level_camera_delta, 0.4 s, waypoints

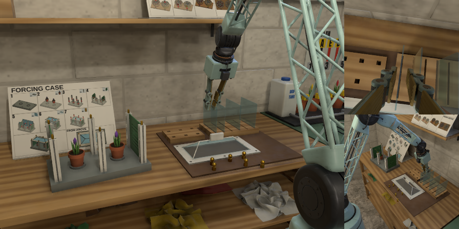R 188 396 1332, -11 94 31, 94 0 34, 24. Camera 550, 0 32 95, 100 -1 0

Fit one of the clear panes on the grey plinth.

R500505501501500501500
